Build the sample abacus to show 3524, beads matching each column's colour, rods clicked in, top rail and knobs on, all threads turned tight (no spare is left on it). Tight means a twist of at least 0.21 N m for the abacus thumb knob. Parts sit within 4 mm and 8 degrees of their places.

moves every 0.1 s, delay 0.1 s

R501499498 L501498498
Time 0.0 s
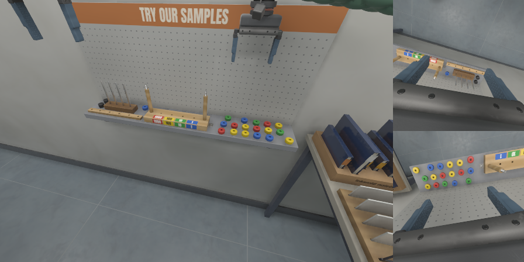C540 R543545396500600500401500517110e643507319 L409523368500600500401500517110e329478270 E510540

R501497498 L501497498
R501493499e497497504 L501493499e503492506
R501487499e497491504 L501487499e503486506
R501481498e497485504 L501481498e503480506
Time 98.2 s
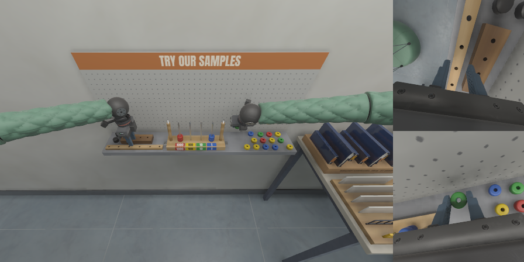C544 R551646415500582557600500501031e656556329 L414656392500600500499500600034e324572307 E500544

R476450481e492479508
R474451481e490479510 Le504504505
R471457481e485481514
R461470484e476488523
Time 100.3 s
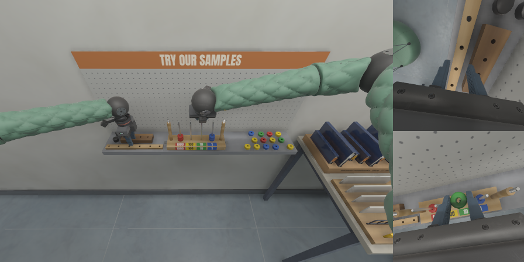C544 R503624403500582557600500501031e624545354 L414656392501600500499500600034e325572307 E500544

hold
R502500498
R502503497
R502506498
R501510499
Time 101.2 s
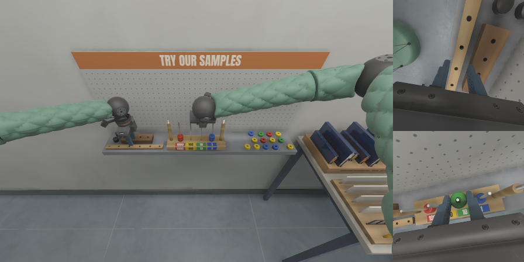C544 R504634403500582557600500501031e623551354 L414656392501600500499500600034e325572307 E500544

R501550498e491533504
R501543499e492528503
R501530498
R501518498500500500510
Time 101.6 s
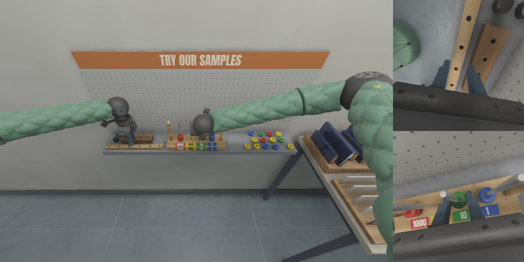C544 R504654402500582557600500501031e621562355 L414656392501600500499500600034e325572306 E500544

R501508498
hold
hold
R501497498
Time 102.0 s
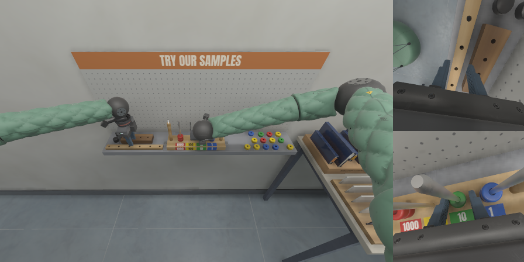C544 R504659402500582557600500501041e620566355 L414656392501600500499500600034e325572307 E500544

R501494492
R501490483
R504485475e505495498
R511483471e511492495
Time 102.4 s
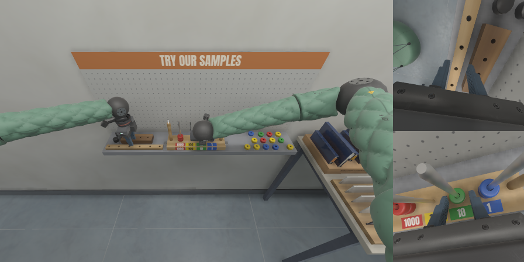C544 R504658399500582557600500501041e621566355 L414656392501600500499500600034e325572306 E500544

R528487479e524492487
R545493490e539494477
R557497498e546493470
R560498500e547494466
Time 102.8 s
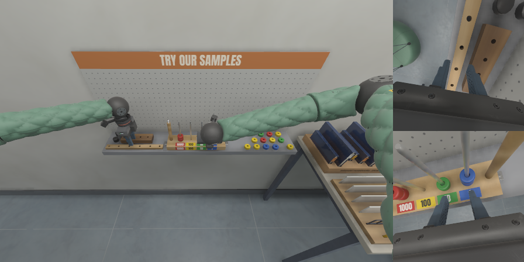C544 R514652391500582557600500501041e632562349 L414656392501600500499500600034e325572307 E500544

R558500500e545493465
R560501501e544493462
R558503503e541497461
R558507504e538498461
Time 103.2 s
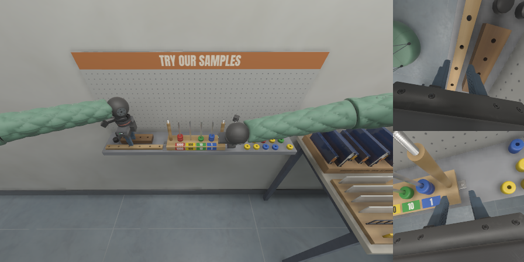C544 R538653392500582557600500501041e652558333 L414656392500600500499500600034e324572307 E500544

R553510504e530500466
R545510505e521501474
R533508504e513501483
R521505502e508501490
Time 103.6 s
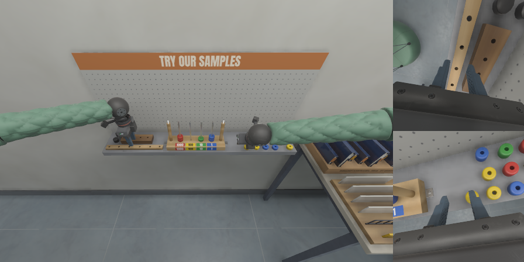C544 R558657394500582557600500501041e665558318 L414656392500600500499500600034e324572307 E500544

R508501500e502501498
Re499502502
R500498499501500500500
hold
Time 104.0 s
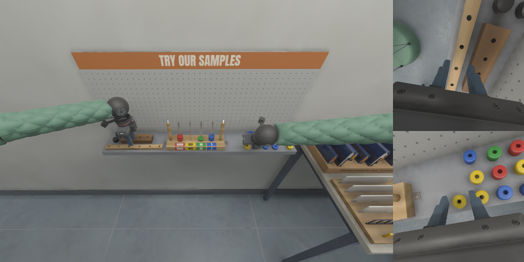C544 R565658395500582557600500501041e668558314 L414656392500600500499500600034e324572307 E500544

hold
hold
hold
R499499499
hold
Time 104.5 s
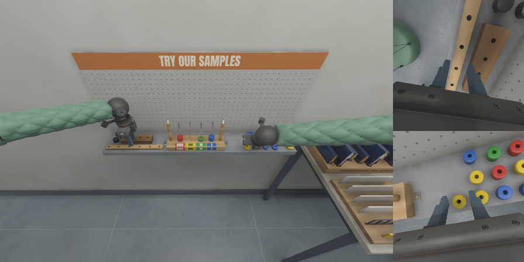C544 R565659395500582558600500501041e668559314 L414656392500600500499500600034e324572307 E500544

R499499500
hold
R500498499
hold
R500503499
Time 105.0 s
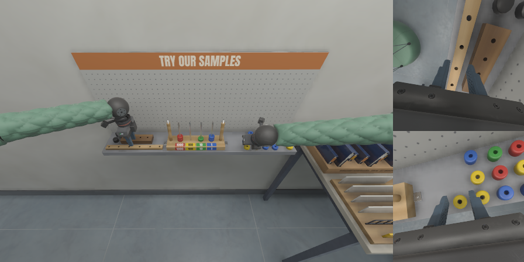C544 R565659395500582557600500501041e668559314 L414657392500600500499500600034e324572307 E500544

R500512499
R500518499e494507509
R501518499
R500512499
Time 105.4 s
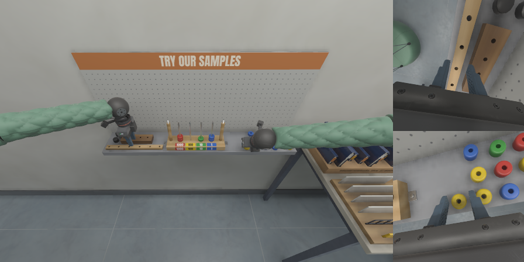C544 R565664395500582557600500501041e667561315 L414656392500600500499500600034e324572307 E500544

hold
hold
hold
R500499499500500500485
hold
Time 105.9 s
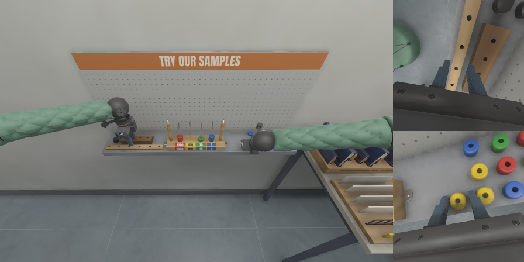C544 R565667395500582558600500501041e667562316 L414656392500600500499500600034e324572307 E500544

hold
hold
hold
hold
R500494499500500500492
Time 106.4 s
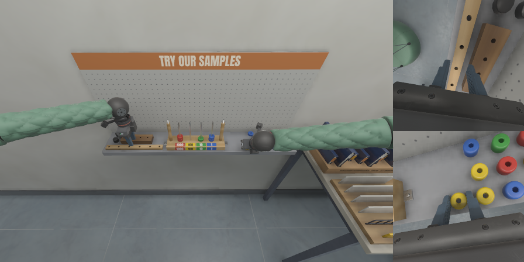C544 R565667395500582557600500501031e667562316 L414656392500600500499500600034e324572307 E500544

R500487499
R498476499e499490502
R493464501e499482504
R485456503e494479510
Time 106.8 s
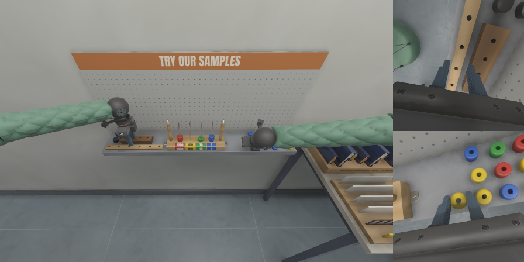C544 R564660395499582557600500501031e667560315 L414656392500600500499500600034e324572307 E500544

R476454506e488481518
R470455508e482481523 Le504502505
R468455509e480480525
R469456508e479480524
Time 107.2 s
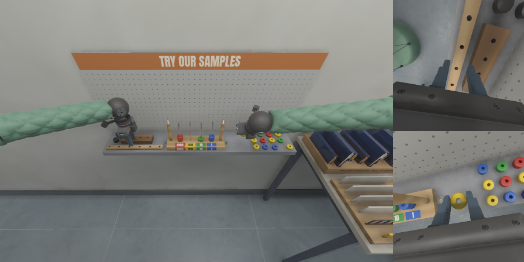C544 R556644398499582557600500501031e664552320 L414657393500600500499500600034e324573307 E500544

R469454508e479479523
R467459507e476480525
R461464507e470482530
R455477505e462488535
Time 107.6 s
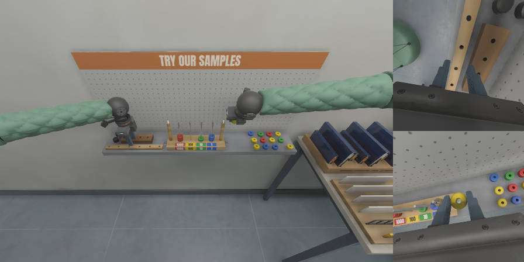C544 R540624402499582557600500501031e656542328 L414656392500600500499500600034e324573307 E500544

R450491503e457498538
R447499501e453503539
R446504500e450505538
R448505499e452506534
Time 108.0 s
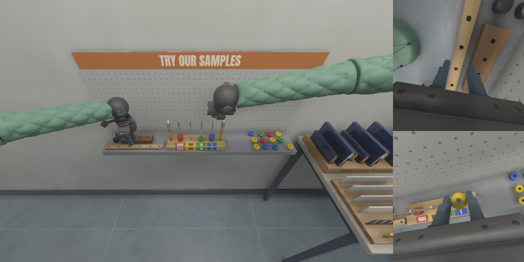C544 R519621403500582557600500501031e640539343 L414656392501600500499500600034e324572307 E500544

R448506497e452508531
R451505497e453508528
R458505498e457509523
R468502499e466507517
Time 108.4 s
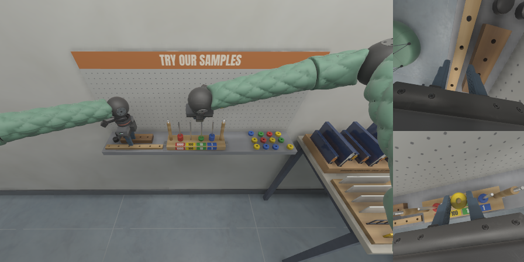C544 R498623402500582557600500501031e620541355 L414656392501600500499500600034e325573306 E500544

R480502498e479507510
R489500499e486505506 Le504500506
hold
hold
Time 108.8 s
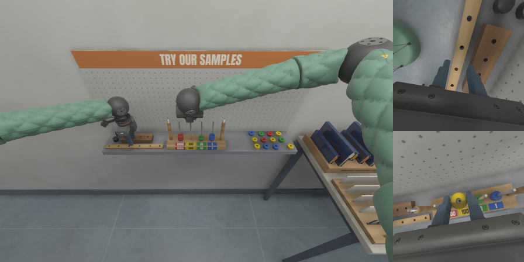C544 R490624402500582557600500501031e611542360 L415656392501600500499500600034e325572307 E500544

hold
hold
hold
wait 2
R502498498
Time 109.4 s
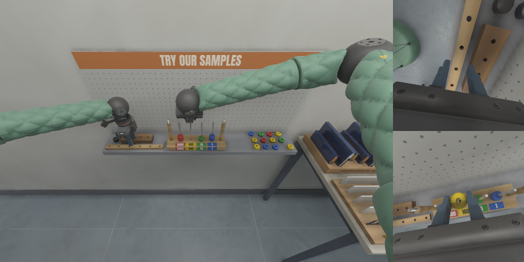C544 R490625402500582557600500501031e610542360 L414656392501600500499500600034e325571307 E500544

hold
hold
hold
R501501500
R501503500
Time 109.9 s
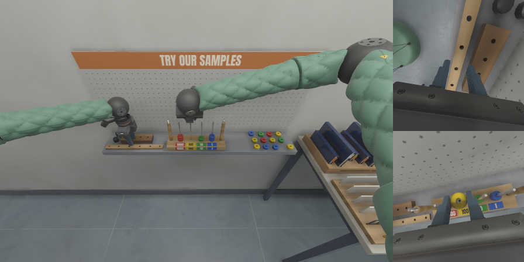C544 R490624402500582557600500501031e610541360 L414656392501600500499500600034e325571307 E500544

R501506499
R501510499
R501519499
R501528499e493521504
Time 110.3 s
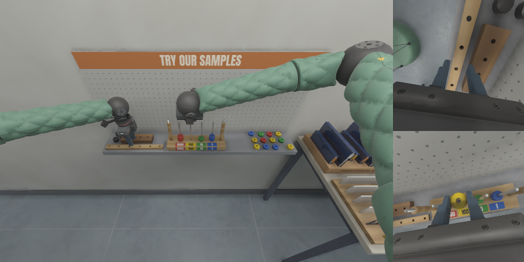C544 R490627403500582557600500501031e610544360 L414656392501600500499500600034e325571307 E500544

R501540499e492526504 Le504503505
R501549499e490532504 Le504504505
R501549498e492535503
R501543498e490530503
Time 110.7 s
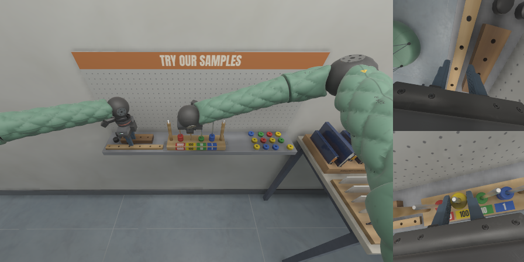C544 R490644403500582557600500501031e608554362 L414656392501600500499500600034e325572307 E500544

R501530498
R501519498500500500510
R501506499
hold
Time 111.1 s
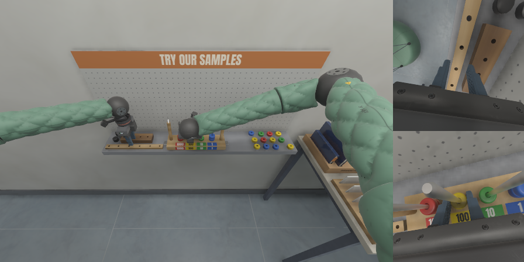C544 R490658402500582557600500501032e606562362 L414655392501600500499500600034e325571306 E500544

hold
R501498498
R501495492
R501491485
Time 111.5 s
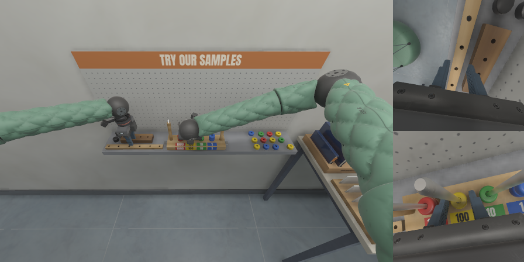C544 R490658402500582557600500501041e606563362 L414656392501600500499500600034e325571307 E500544

R503485476e504496499
R508483471e506492498
R523486478e521493492
R539493488e533494486
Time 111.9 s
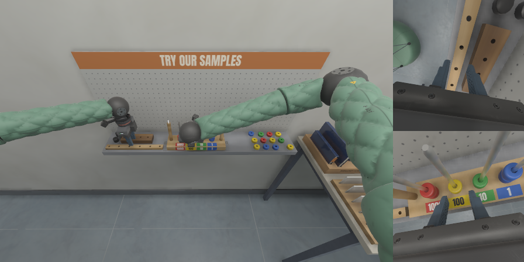C544 R492653392499582557600500501041e608561361 L414656392501600500499500600034e325572307 E500544

R551498496e544493480
R554498499e547494476
R555498500e547496473
R555499499e547494471
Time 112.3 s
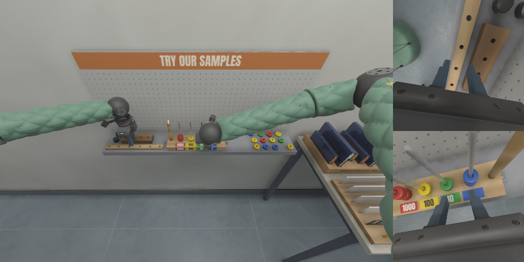C544 R512653391499582557600500501041e626558353 L414656392500600500499500600034e325572307 E500544

R556499500e546495468
R556498501e542494467
R557500503e541496465
R555502507e537496467
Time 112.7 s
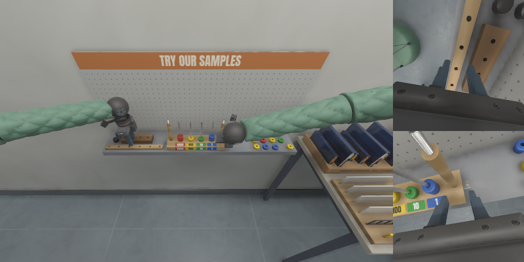C544 R532652392499582557600500501041e646555339 L414656392501600500499500600034e324572307 E500544

R553504512e531497469
R553505517e526499471
R551507518e524499473
R549507519e519499477
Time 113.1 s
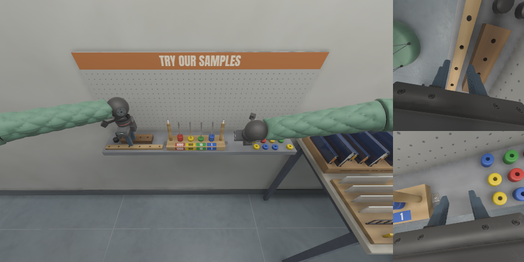C544 R557655398500582557600500501041e660553324 L414656392501600500499500600034e324572307 E500544

R545507518e514499482
R538506515e510499487
R526503510e506504492
R516500506e503506496
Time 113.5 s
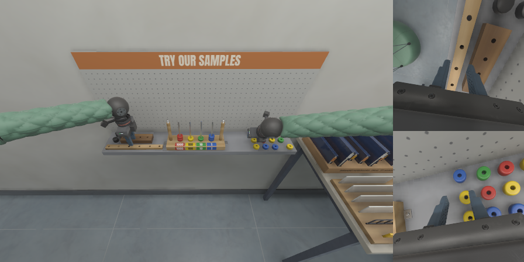C544 R575658406499582557600500501041e668552314 L414656392500600500499500600034e324572307 E500544

R508500503e500505501
Re497505503
hold
hold
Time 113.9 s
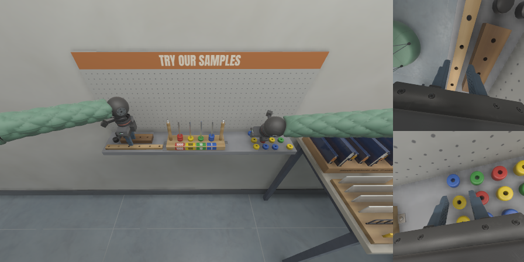C544 R578658407499582557600500501041e670554311 L414656392500600500499500600034e324572307 E500544

hold
hold
R499498499
hold
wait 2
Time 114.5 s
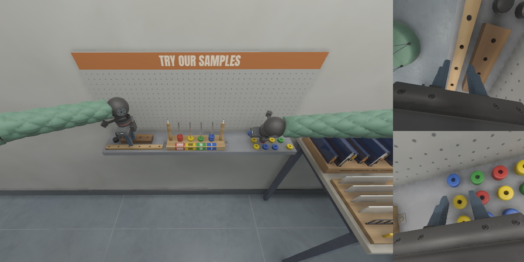C544 R577658407500582557600500501041e670554311 L414656392500600500499500600034e324572307 E500544

R500507498
R500516498
R500519498e492510511
R499515499e492507511
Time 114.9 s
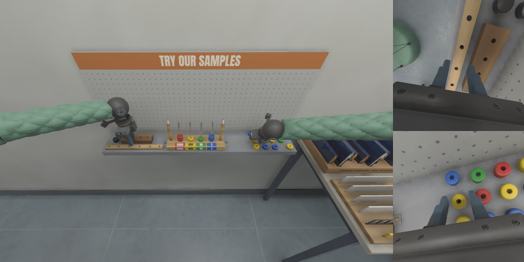C544 R577663407500582557600500501041e670556312 L414656392500600500499500600034e324572307 E500544

R499508499e494503509
hold
hold
R501498499500500500485
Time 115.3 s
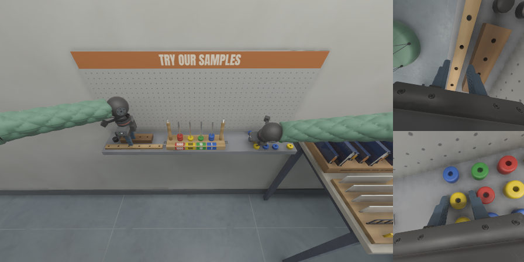C544 R577666406499582557600500501041e668557314 L414655392500600500499500600034e324572307 E500544

hold
R500499499
hold
R500497499
R500490499500500500493
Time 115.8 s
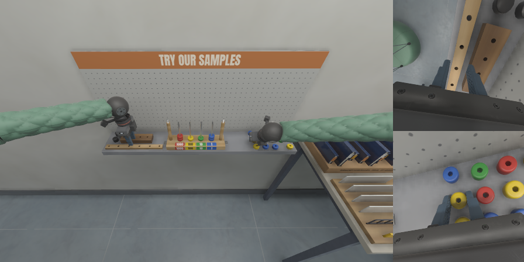C544 R577666407499582557600500501031e668557314 L414655392500600500499500600034e324572307 E500544

R499480499
R492468498e499486503
R482459497e494484508
R471456497e488484516
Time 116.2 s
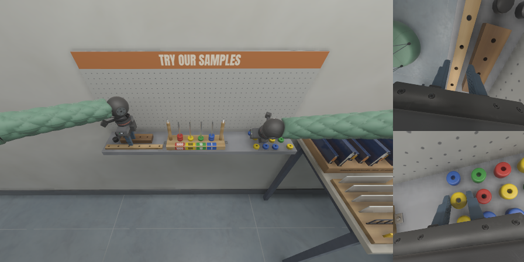C544 R576659406499582557600500501031e669554312 L414656392500600500499500600034e324572307 E500544

R462458497e483483523
R458459497e479482527
R457459496e478483527
R459461496e476484527
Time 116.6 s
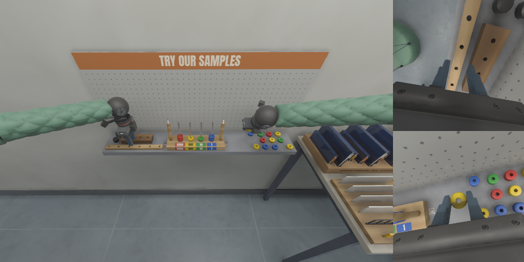C544 R564643406499582557600500501031e665547319 L414656393500600500499500600034e324572307 E500544

R458459496e475482527
R457462496e471482529
R454467495e468484531
R450478497e460488536
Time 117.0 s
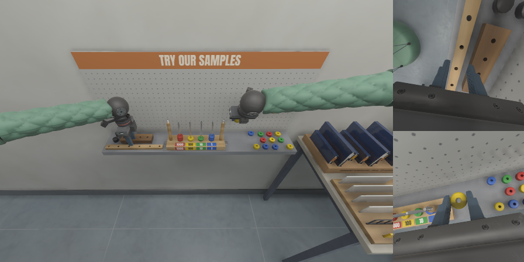C544 R544625404500582557600500501031e655538328 L414656392500600500499500600034e324572307 E500544

R446491497e456497539
R443500498e452502540
R444504498e450505538
R445505498e446507536
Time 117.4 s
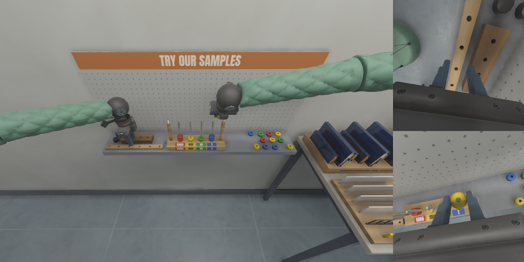C544 R521620403500582557600500501031e638535343 L414656392501600500499500600034e324572307 E500544

R446505498e449507532
R451505498e452507527
R458505498e458508522
R470503498
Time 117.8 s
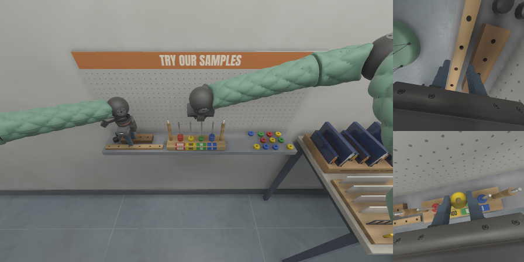C544 R499623403500582557600500501031e618536356 L414656392501600500499500600034e325572307 E500544

R481501498
R493499499
hold
hold
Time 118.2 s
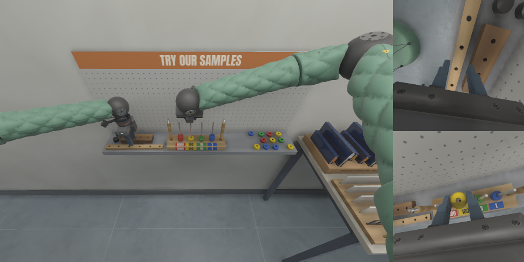C544 R490624402500582557600500501031e609538360 L415656392501600500499500600034e325572307 E500544

hold
hold
hold
R502499499
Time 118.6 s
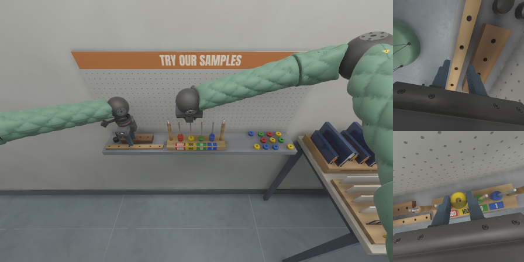C544 R489624402499582557600500501031e609538360 L414656392501600500499500600034e325572307 E500544

hold
R502499498
hold
R501499499
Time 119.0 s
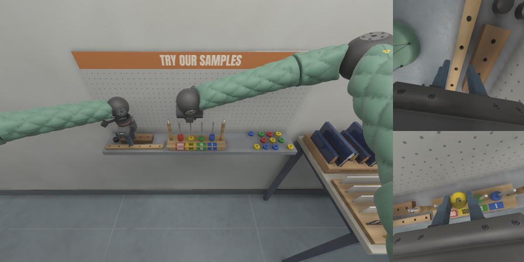C544 R490624402500582557600500501031e609538360 L414656392501600500499500600034e325572307 E500544

hold
R501501499
R501506498
R501512498
R501517499e493513504
